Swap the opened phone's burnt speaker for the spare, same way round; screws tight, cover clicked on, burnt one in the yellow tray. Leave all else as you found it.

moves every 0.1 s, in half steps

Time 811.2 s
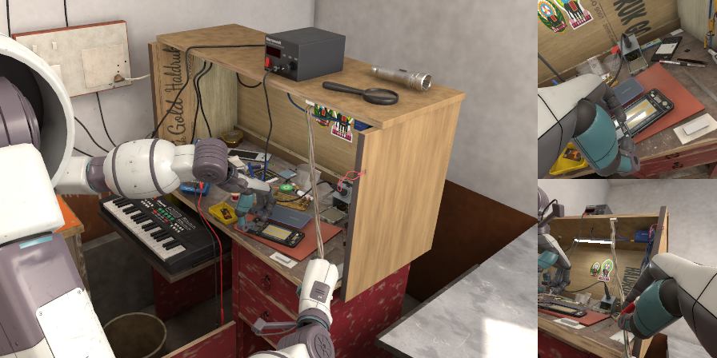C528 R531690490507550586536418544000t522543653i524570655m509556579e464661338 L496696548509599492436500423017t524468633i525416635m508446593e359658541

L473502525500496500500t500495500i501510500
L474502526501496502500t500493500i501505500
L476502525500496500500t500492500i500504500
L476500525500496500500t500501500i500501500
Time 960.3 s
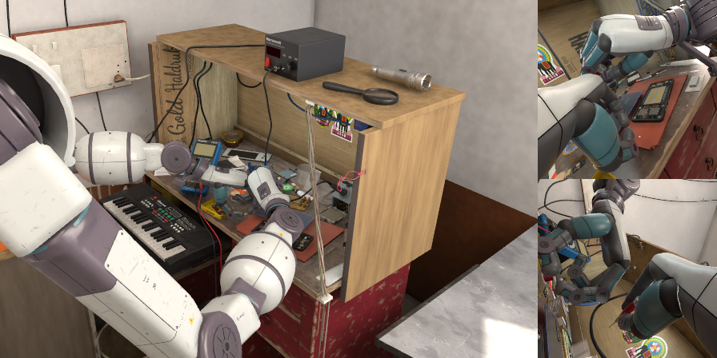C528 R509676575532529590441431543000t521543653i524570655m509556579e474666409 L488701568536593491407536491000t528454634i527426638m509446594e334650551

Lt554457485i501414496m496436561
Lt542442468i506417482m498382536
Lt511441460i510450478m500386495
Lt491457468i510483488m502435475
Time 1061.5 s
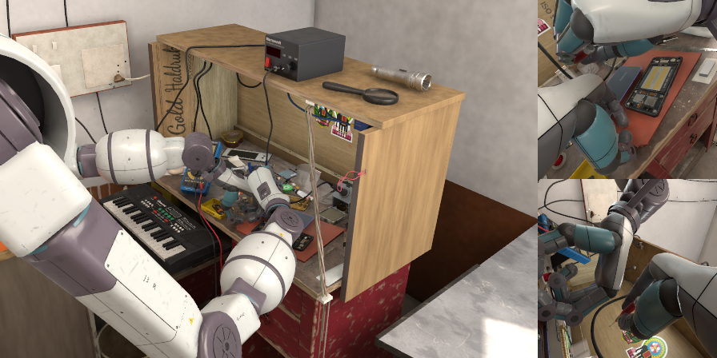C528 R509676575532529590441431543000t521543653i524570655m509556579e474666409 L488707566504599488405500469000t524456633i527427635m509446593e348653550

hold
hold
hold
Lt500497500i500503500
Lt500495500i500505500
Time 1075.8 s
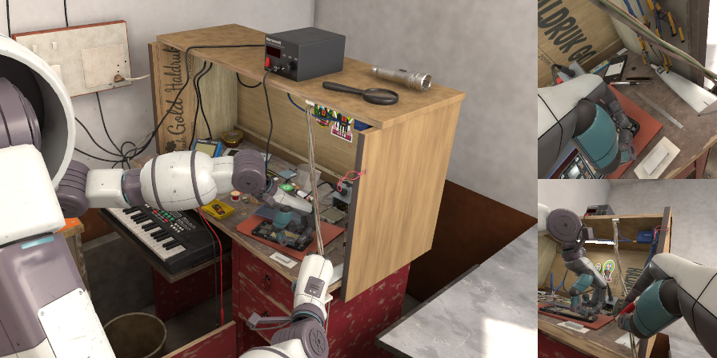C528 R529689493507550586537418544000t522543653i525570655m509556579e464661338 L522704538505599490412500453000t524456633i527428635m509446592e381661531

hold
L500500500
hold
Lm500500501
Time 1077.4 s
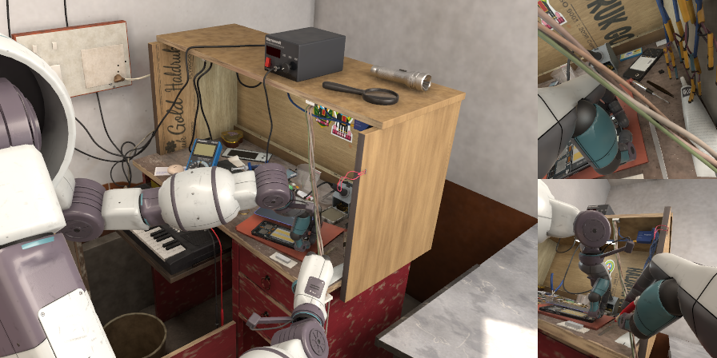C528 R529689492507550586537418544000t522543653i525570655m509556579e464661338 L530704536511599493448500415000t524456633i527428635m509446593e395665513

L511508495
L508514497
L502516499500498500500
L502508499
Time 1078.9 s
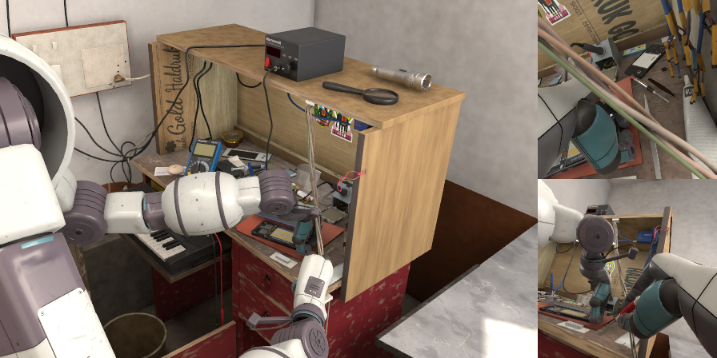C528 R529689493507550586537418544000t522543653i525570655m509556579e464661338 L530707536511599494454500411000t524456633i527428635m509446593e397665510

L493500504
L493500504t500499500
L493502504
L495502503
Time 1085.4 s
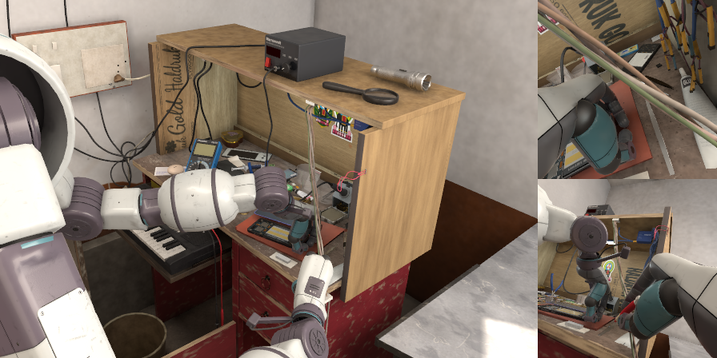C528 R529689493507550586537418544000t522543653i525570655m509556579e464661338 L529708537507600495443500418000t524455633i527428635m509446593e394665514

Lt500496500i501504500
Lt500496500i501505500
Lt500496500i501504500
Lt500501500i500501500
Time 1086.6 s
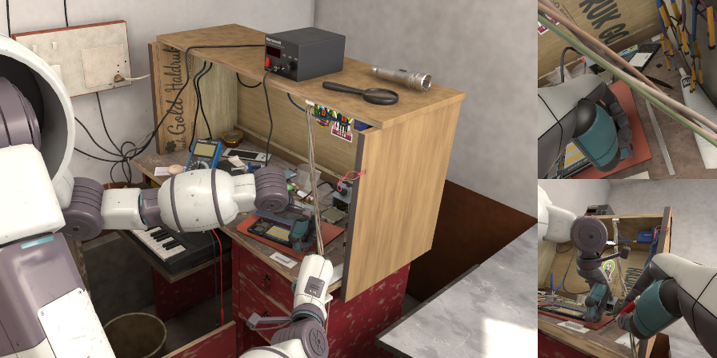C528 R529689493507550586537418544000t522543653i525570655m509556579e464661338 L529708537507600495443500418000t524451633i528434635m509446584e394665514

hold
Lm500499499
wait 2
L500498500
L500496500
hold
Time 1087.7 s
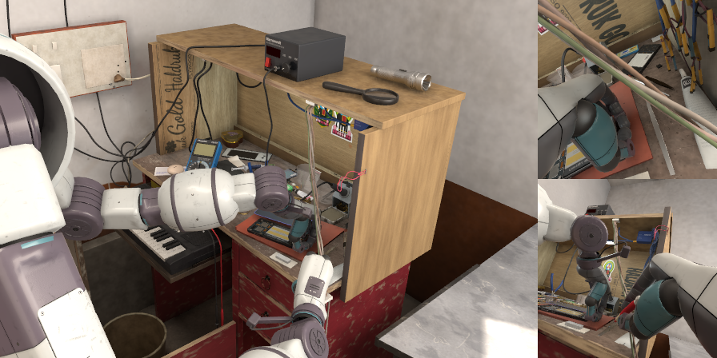C528 R529689493507550586537418544000t522543653i525570655m509556579e464661338 L529707537507600495443500418000t524451633i528434635m509445584e394665514

hold
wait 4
L500496500
L500494500
L500492500
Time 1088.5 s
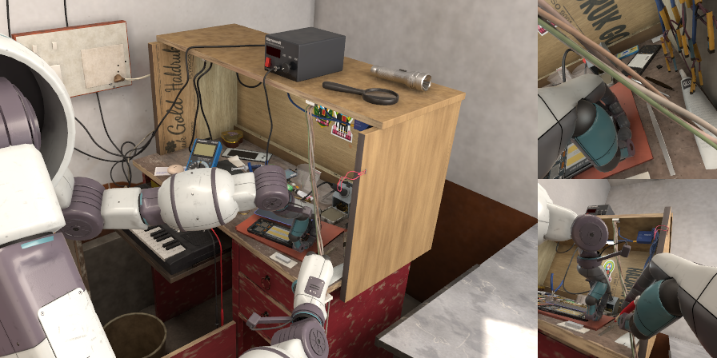C528 R529689493507550586537418544000t522543653i525570655m509556579e464661338 L529706537507600495443500418000t524451633i528434635m509445585e394664514

L500494500
L498494501
L497494502
L493496504
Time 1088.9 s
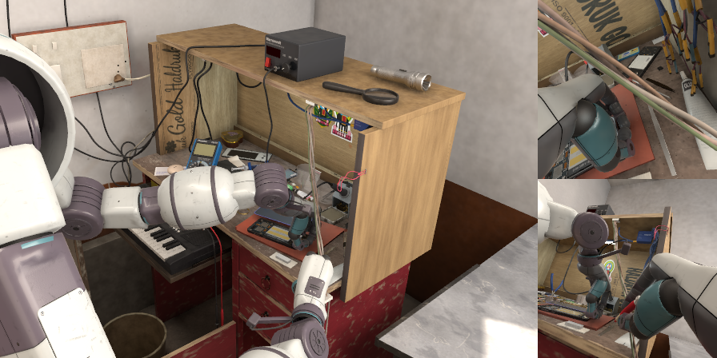C528 R529689493507550586537418544000t522543653i525570655m509556579e464661338 L528705537507600495443500418000t524451633i528434635m509445585e394664514

L489496505
L487498506
L489496505
L493498504
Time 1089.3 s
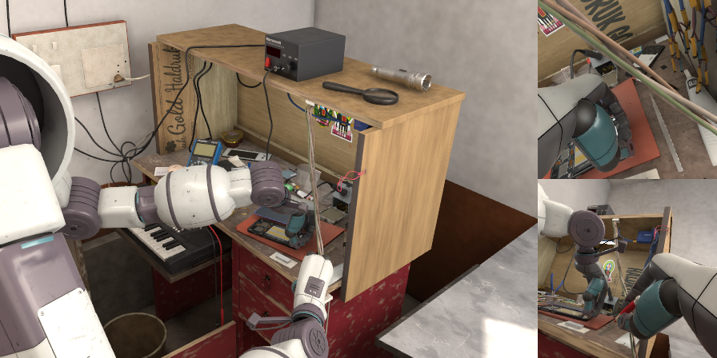C528 R529689493507550586537418544000t522543653i525570655m509556579e464661338 L526704539507600495443500418000t524451633i528434635m509445585e392665515

hold
hold
hold
L498498497
L496496493
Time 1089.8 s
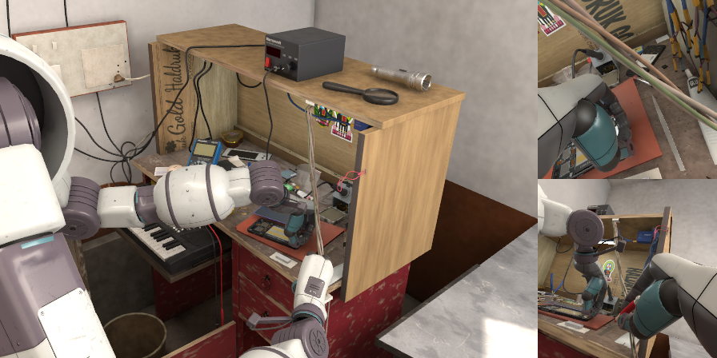C528 R529689493507550586537418544000t522543653i525570655m509556579e464661338 L526704539507600495443500418000t524451633i528434635m509445585e392665515

L493496493
L492498495
L487498499e487500513
L481498500498502501500e479496526
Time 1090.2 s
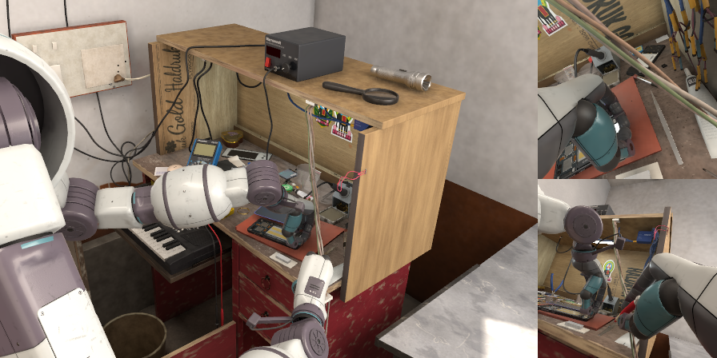C528 R529689492507550586537418544000t522543653i525570655m509556579e464661338 L524704537507600495443500418000t524451633i528434635m509445585e390666516

L475498502498504501500e471494533
L472500501500506500500e470496531
L471500502500506500500e469500525
L472502504
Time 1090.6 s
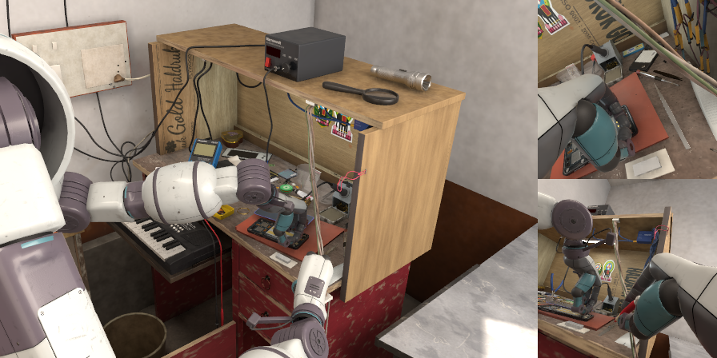C528 R529689493507550586537418544000t522543653i525570655m509556579e464661338 L519703538507600495441500419000t524451633i528434635m509445585e384665522

L470498510
L467500515
L464500521498498501500e469510496
L464500521498496501500
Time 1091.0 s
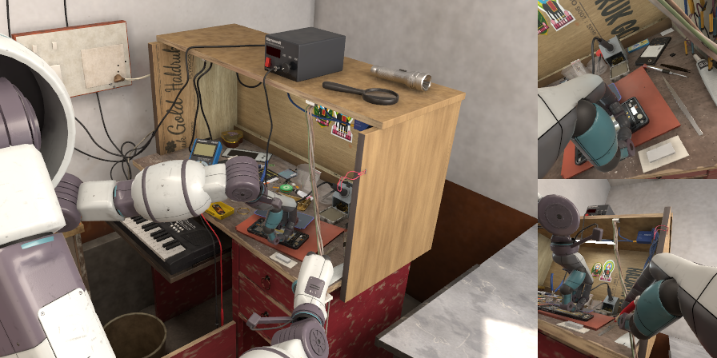C528 R529689492507550586537418544000t522543653i525570655m509556579e464661338 L513703540507600495440500420000t524451633i528434635m509445585e378666523

L463502520500494500500
L464502521
L462502522500496500500
L464498521500496500500
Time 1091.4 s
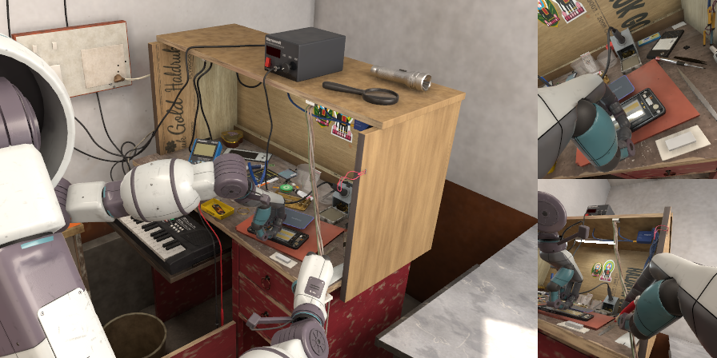C528 R529689492507550586537418544000t522543653i525570655m509556579e464661338 L504703545507600495443500418000t524451633i528434635m509445585e371668523

L463500520501496502500
L464502521501496502500
L465500520500496500500
L466500522498496501500
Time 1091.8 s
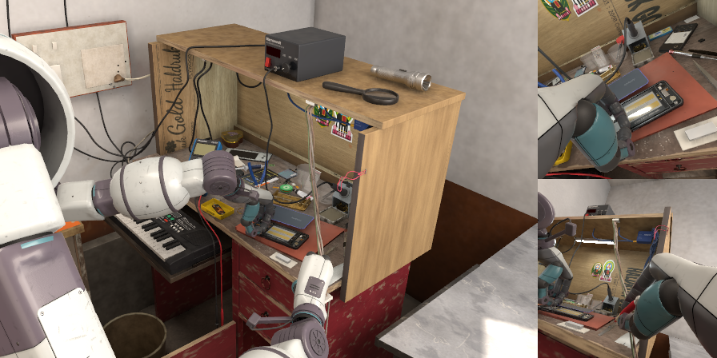C528 R529689492507550586537418544000t522543653i525570655m509556579e464661338 L497703549507600495445500416000t524451633i528434635m509445585e364669524

L471502521498496501500
L479500523500494500500
L485500524500494500500e488496510
L486500526501494502500e492496513
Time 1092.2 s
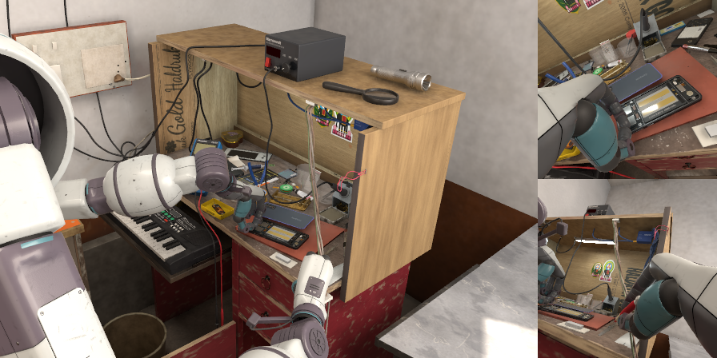C528 R529689493507550586537418544000t522543653i525570655m509556579e464661338 L492703553508600495448500415000t524451633i528434635m509445585e360668526

L486500526501494502500e492496510
L486502523500492500500
L489500524500492500500
L488502522500494500500
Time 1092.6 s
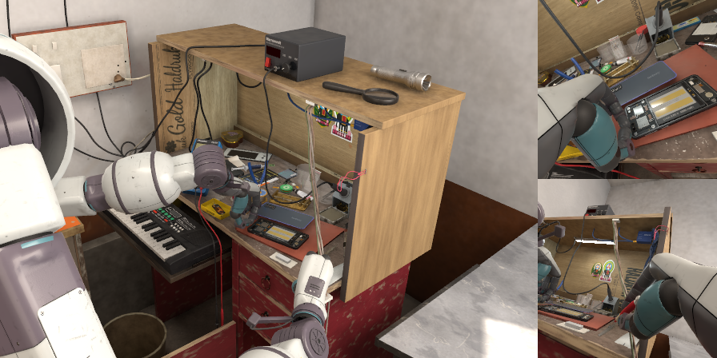C528 R529689493507550586537418544000t522543653i525570655m509556579e464661338 L489704559507600496453500412000t524451633i528434635m509445585e359668527

L494502520
L496504517
L499504513
L500504512
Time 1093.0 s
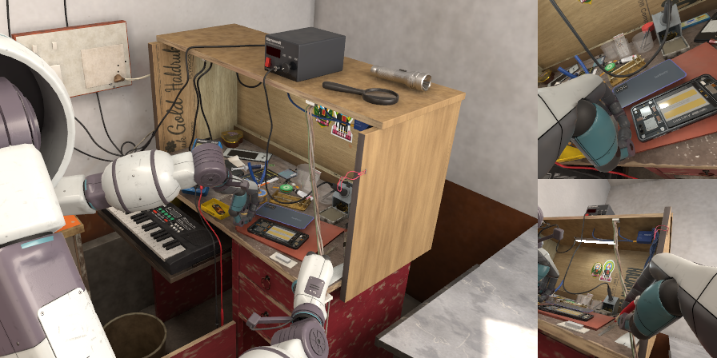C528 R529689493507550586537418544000t522543653i525570655m509556579e464661338 L488704563507600496454500411000t524451633i528434635m509445585e358668528

L500502507
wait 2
L500500500
hold
L501502502
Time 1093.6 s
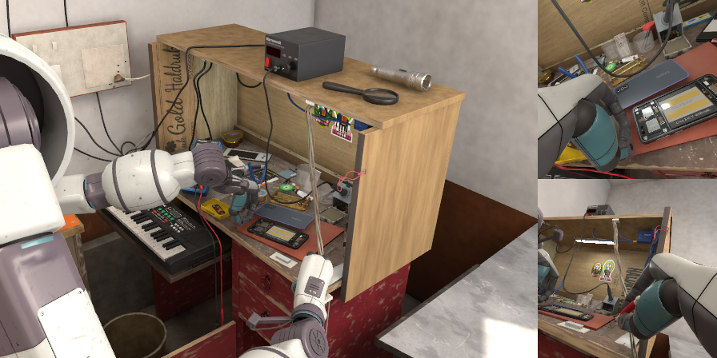C528 R529689493507550586537418544000t522543653i525570655m509556579e464661338 L488705564507600496454500411000t524451633i528434635m509445585e358667528

L501504502
L501506502
Rt502508498i501491497 L500506500
L500506500
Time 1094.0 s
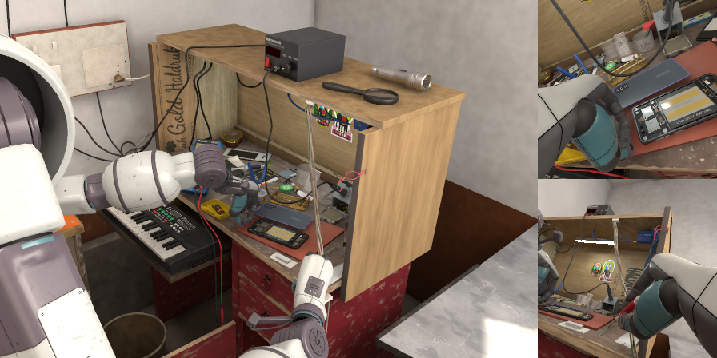C528 R529689493507550586537418544000t522543653i525570655m509556579e464661338 L488705564507600496454500411000t524451633i528434635m509445585e358667528

L501506502
L501506502
L501506502
hold
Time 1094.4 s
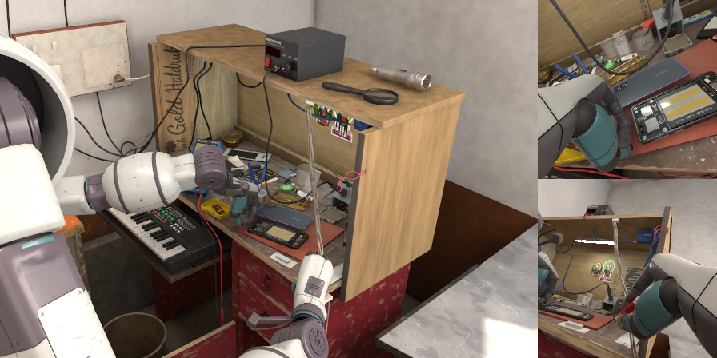C528 R529689493507550586537418544000t522543653i525570655m509556579e464661338 L489707564507600496454500411000t524451633i528434635m509445585e358668528

hold
hold
L502500499
L503500498
L505500497
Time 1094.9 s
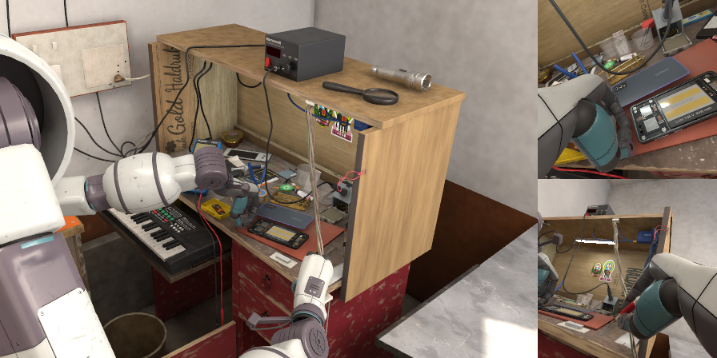C528 R529689493507550586537418544000t522543653i525570655m509556579e464661338 L489707564507600496454500411000t524451633i528434635m509445585e359668527

L505500497
L505500497
L505500497
L504500495
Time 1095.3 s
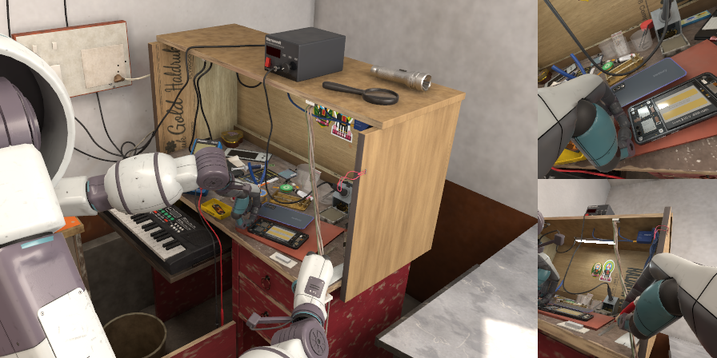C528 R529689493507550586537418544000t522543653i525570655m509556579e464661338 L490707563507600496454500411000t524451633i528434635m509445585e360668527

L504500495
L505500497
L507500496
L507500496
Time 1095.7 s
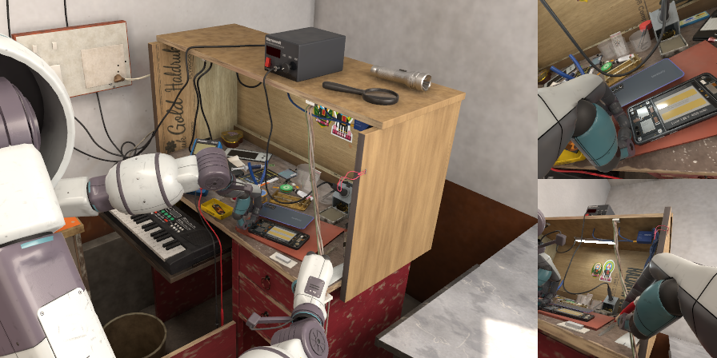C528 R529689493507550586537418544000t522543653i525570655m509556579e464661338 L491707563507600496454500411000t524450633i528433635m509445585e360668527

L505500497
L505500497
L504500495i500502499
L504500495m500500499
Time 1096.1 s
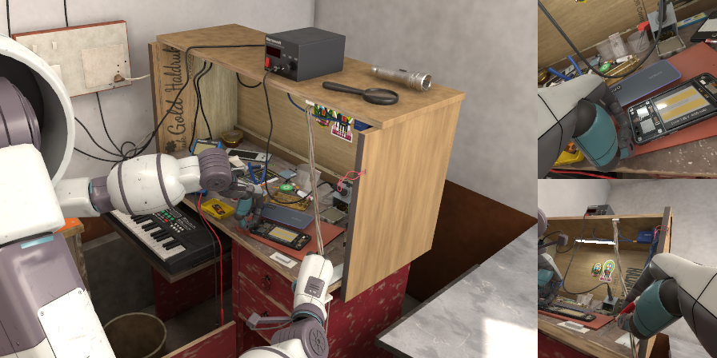C528 R529689493507550586537418544000t522543653i525570655m509556579e464661338 L492707562507600496454500411000t524450633i528433635m509445585e362668526

L505500497
L505500497
L505500497
L505502497m500500501
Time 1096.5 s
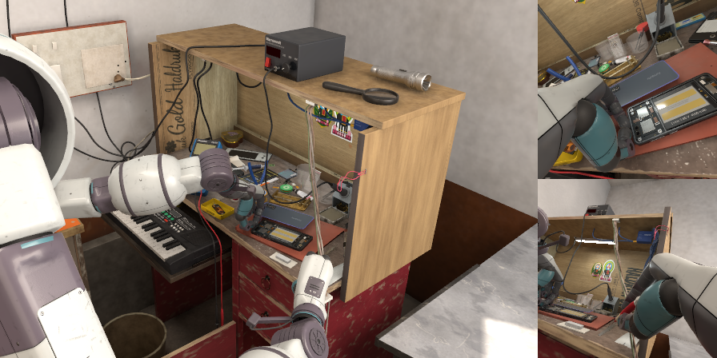C528 R529689493507550586537418544000t522543653i525570655m509556579e464661338 L493707561507600496454500411000t524451633i528434635m509445584e362668526

hold
hold
hold
Rt500509498i501491497
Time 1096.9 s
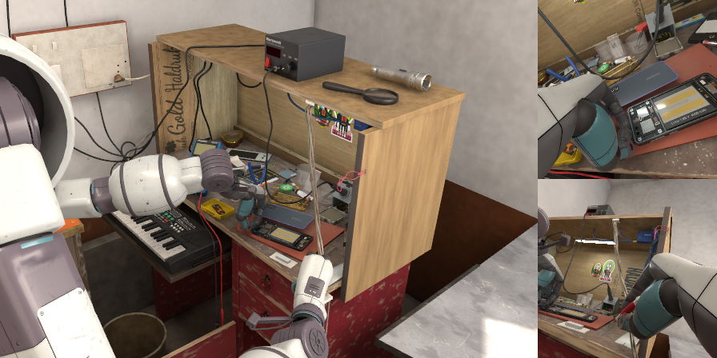C528 R529689493507550586537418544000t522543653i525570655m509556579e464661338 L493707561508600496454500411000t524450633i528434635m509445585e363668526

hold
hold
hold
hold
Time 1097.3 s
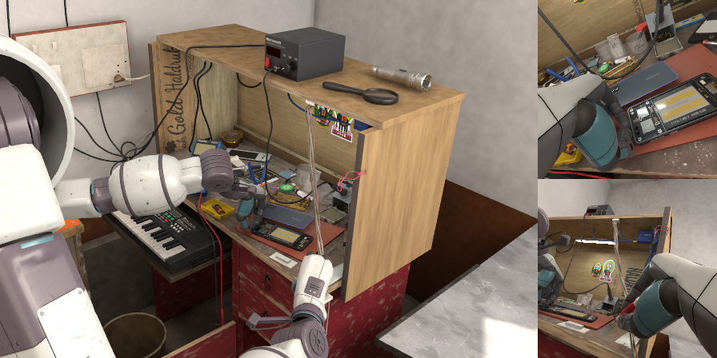C528 R529689493507550586537418544000t521543653i524570655m509556579e464661338 L493707561508600496454500411000t524450633i528434635m509445585e363668526

hold
hold
hold
hold
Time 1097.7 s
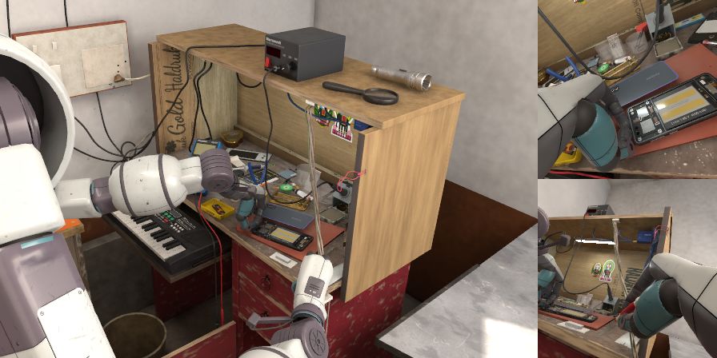C528 R529689493507550586537418544000t521543653i524570655m509556579e464661338 L493707561508600496454500411000t524450633i528434635m509445585e363668526

hold
hold
hold
L498500501
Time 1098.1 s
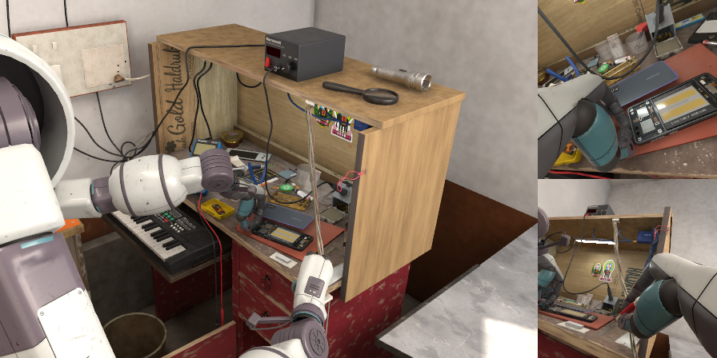C528 R529689493507550586537418544000t521543653i524570655m509556579e464661338 L493707561508600496454500411000t524450633i528434635m509445585e363668526

L495500503i500501500
L494498506
L494498509500504500500t500499499e490494514
L492498510500514500500e478490524
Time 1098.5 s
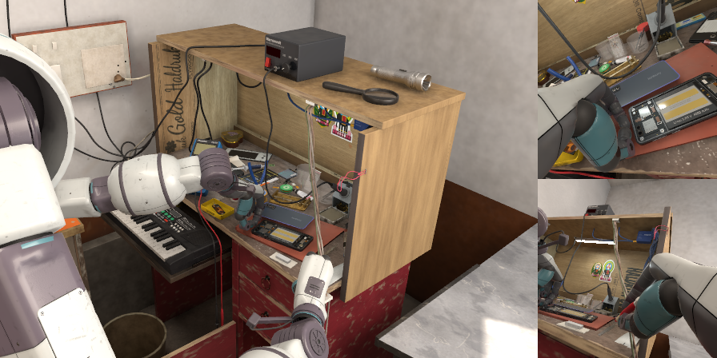C528 R529689492507550586537418544000t521543653i524570655m509556579e464661338 L492707562508600496453500412000t524451633i528433635m509445585e362668527

L489500509499524498500t500498499i500502499e467486531
L489498509499528498500
L489498509499530498500
L491500508499530498500
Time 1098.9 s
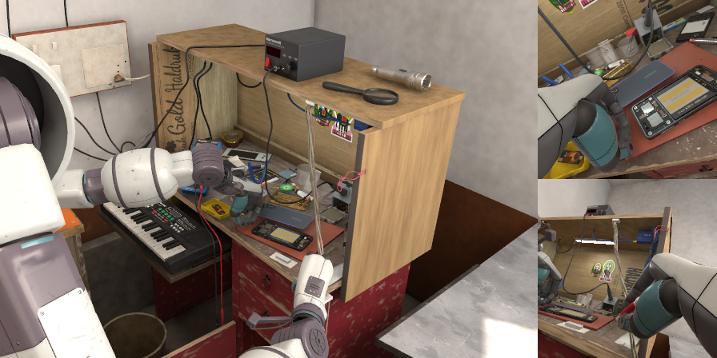C528 R529689493507550586537418544000t521543653i524570655m509556579e464661338 L490706563507600495440500420000t524450633i528434635m509445585e355665533

L493500507498530497500
L495498508498532497500
L496498505496532498500
L498500504497530499500
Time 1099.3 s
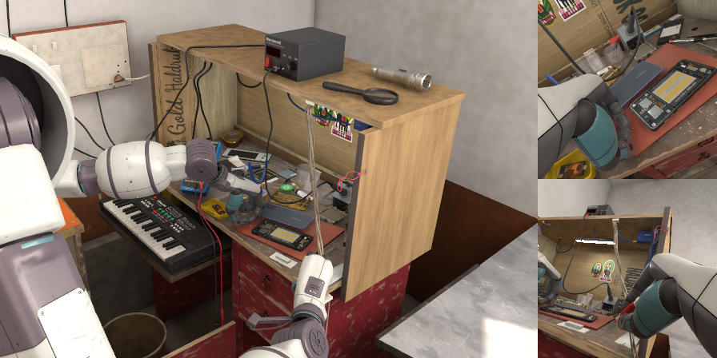C528 R529689492507550586537418544000t521543653i524570655m509556579e464661338 L489706565507599493424500435000t524450633i528434635m509445585e351660540

L499500506497530499500
L499500506499530498500
L496498505499530498500t500499499i500501499
L498500504497530499500
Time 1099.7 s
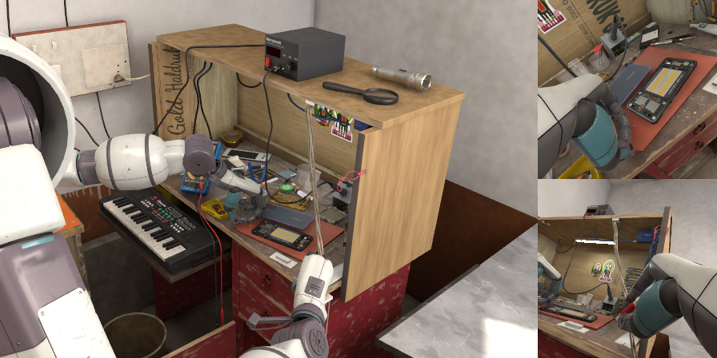C528 R529689493507550586537418544000t521543653i524570655m509556579e464661338 L489706565505599491412500453000t524450633i528434635m509445585e348656546

L498500504497530499500
L499500503497520499500
Lt501498500i500502500
hold
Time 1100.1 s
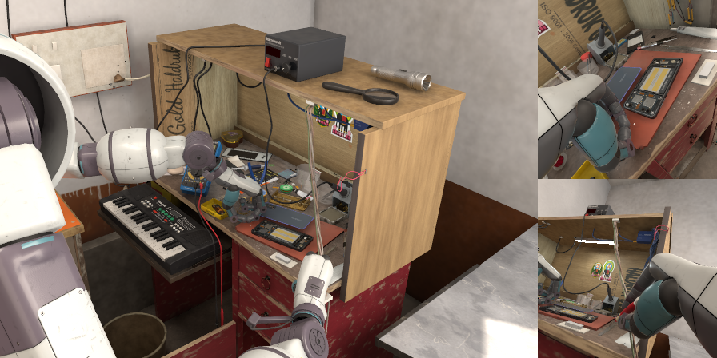C528 R529689493507550586537418544000t521543653i524570655m509556579e464661338 L488706566503599489405500468000t524451632i528434635m509445585e348652550

hold
R478488521501498490500
R458476542500496481500
R445470555500494474500
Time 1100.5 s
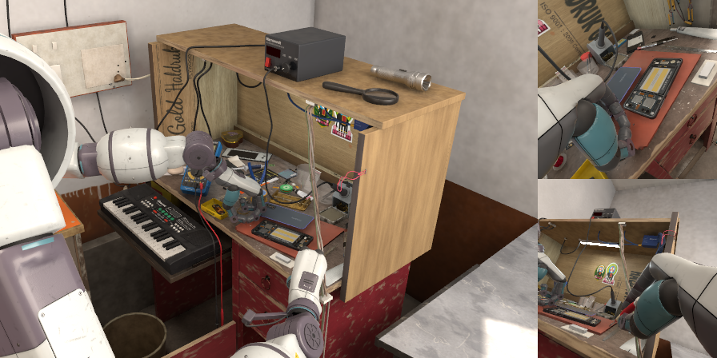C528 R526688495509550586533417545000t521543653i524570655m509556579e463662340 L488706566503599488405500468000t524450633i528434636m509445585e348652550

R448470553500494474500 Lt500499499i500501499
R455476555500494474500
R466482558501494473500
R476488563500494471500
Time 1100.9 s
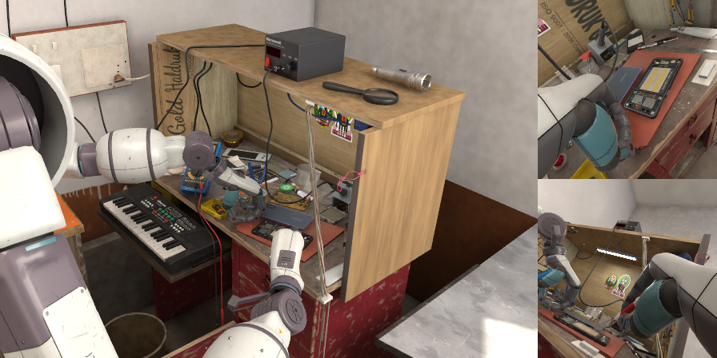C528 R516682508516547587512412546000t521543653i524570655m509556579e462666347 L488706566503599488405500468000t524451633i528434635m509445585e348652550

R482492564499494469500
R485494565499494469500
R486494564499492469500
R488492565501492468500 Lt500498499i500502499
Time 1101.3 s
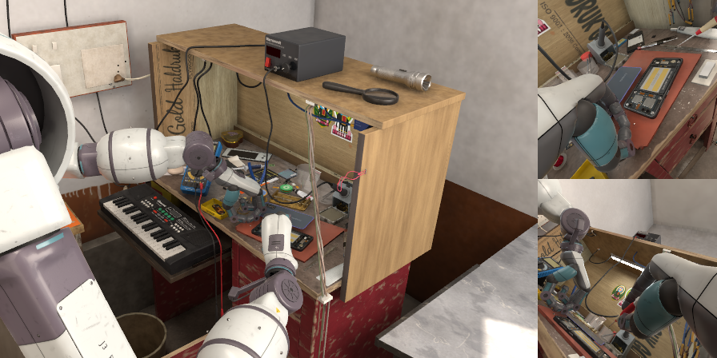C528 R513680522522544587491412546000t521543653i524570655m509556579e465668358 L488707566503599488405500468000t524451633i528434635m509445585e348652550

R492490565501492468500
R494486568503490472500
R501480571505488475500
R506478572506486477500
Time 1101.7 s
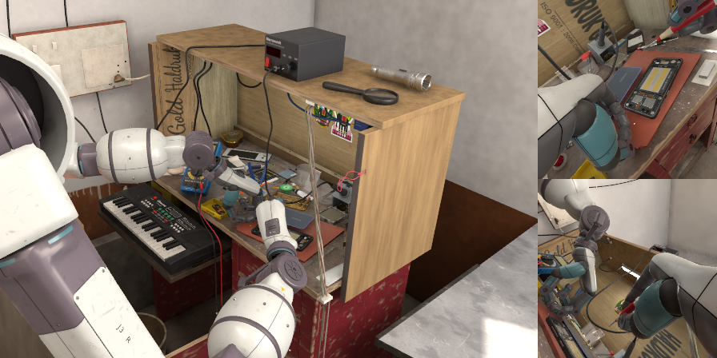C528 R512678534525538589472415544000t521543653i524570655m509556579e470669371 L488706566503599488405500468000t524451633i528434635m509445585e348652550

R509478573506486477500 Li500501499
R509484573503492475500
R505496573498500475500
R502504573493506474500
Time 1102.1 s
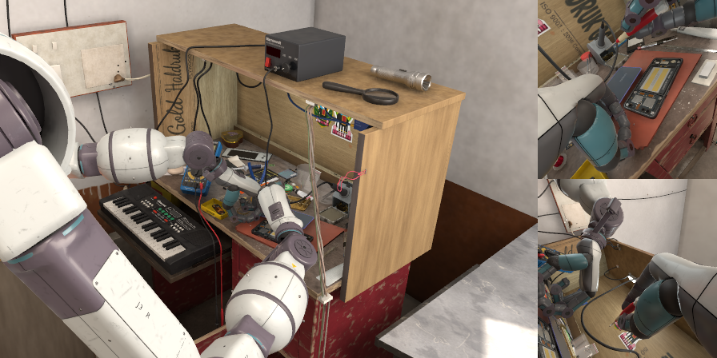C528 R514674551525530592453421539000t521543653i524570655m509556579e476667387 L488707566503599488405500468000t524450633i528434635m509445585e348652550

R498510570491510475500
R494510571491508479500 L500498500
R486510571496504486500
R477502572499498491500
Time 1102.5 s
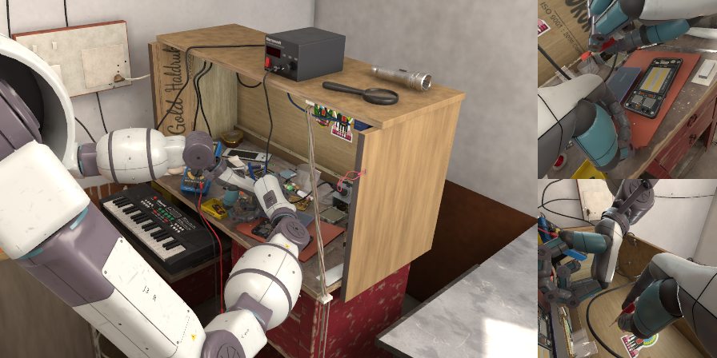C528 R514676564534530589444430545000t521543653i524570655m509556579e476666400 L488706566503599488405500468000t524450633i528434635m509445585e348652550

R471502566499494496500
R480498542e494496542
R491500515
Li500502500
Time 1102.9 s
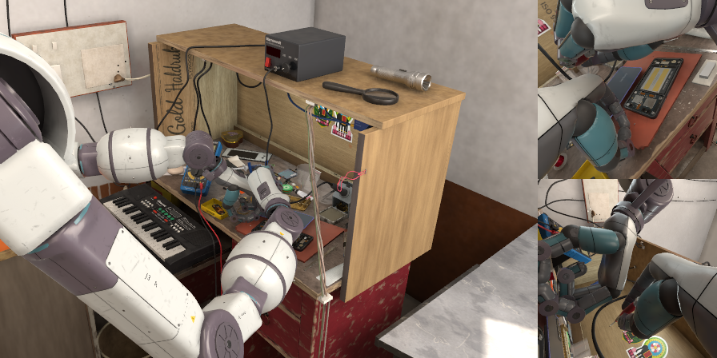C528 R509676575532529590441432543000t521543653i524570655m509556579e475666409 L488706566503599488405500468000t524450633i528434635m509445585e348652550

hold
hold
Lt501498500
Lt500499500i500500499m500501501
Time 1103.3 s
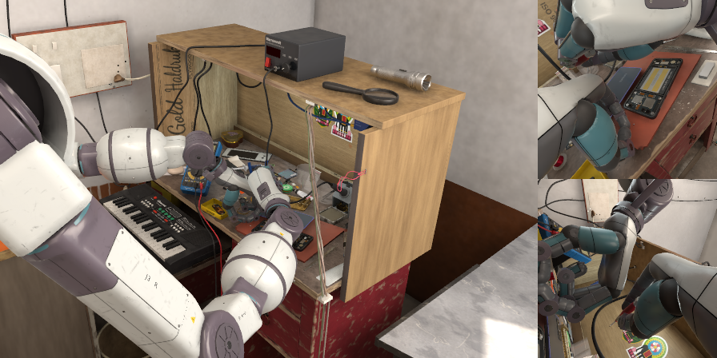C528 R509676575532529590441432543000t521543653i524570655m509556579e475666409 L488706566503599488405500468000t524451633i528434636m509445585e348652550

L500496500t500502500i500498499m500500503
L500494500t500504500i499495500m500499504
Lt500504500m499499504
hold
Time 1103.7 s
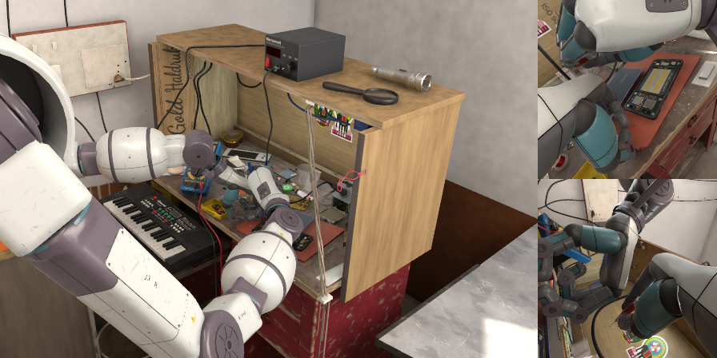C528 R509676575532529590441431543000t521543653i524570655m509556579e475666409 L488706566504599488405500468000t524454633i527430635m509445589e348652550

Li500499500m500500502
Rt502509497i501492497 Lm500500502
L502500496503492498500
L508498490506478494500m500501501
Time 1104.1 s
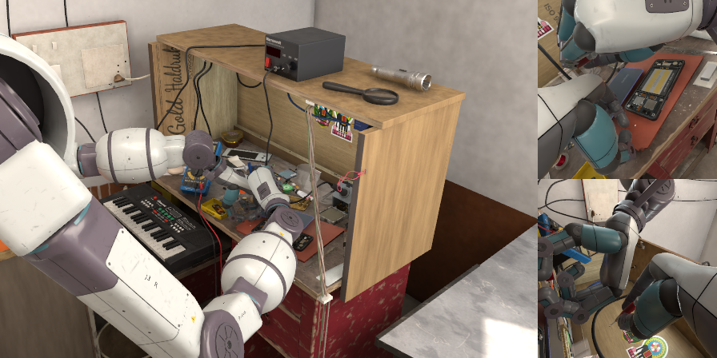C528 R509676575532529590441432543000t522543653i524570655m509556579e475666409 L488706566505599490406501465000t524455633i527428636m508445592e348652550

L511500483509468492500m500501501
L513500480511466491500
L511500483509474492500e503530460
hold
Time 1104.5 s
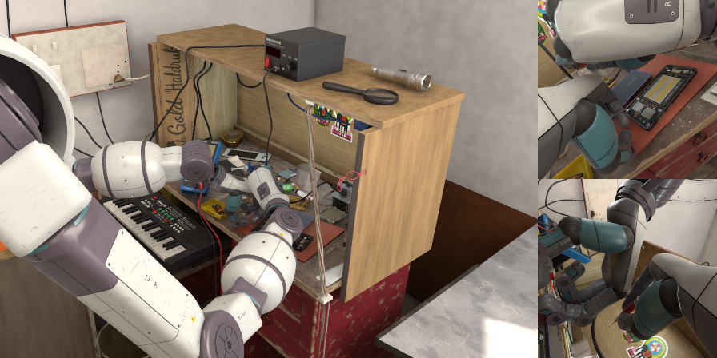C528 R509676575532529590441431543000t522543653i524570655m509556579e475666409 L491705563512599497416508447000t524455633i527428635m508446593e348660541

hold
hold
hold
L500502500
